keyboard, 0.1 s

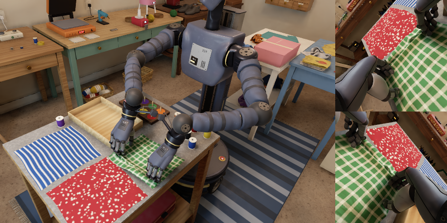R -119 727 716, 5 99 11, -45 12 -89, 39, tips 15 19 124, 21 73 125, 4 74 125, -12 75 122, -27 77 109. L 18 726 603, 10 99 7, 78 -12 62, 40, tips 15 -19 125, 21 -73 126, 4 -74 125, -13 -75 122, -28 -77 110. Base. Camera 1525, 4 59 81, 100 -7 0

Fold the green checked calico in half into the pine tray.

R> a1 s1 z2 L> a1 s1 z2
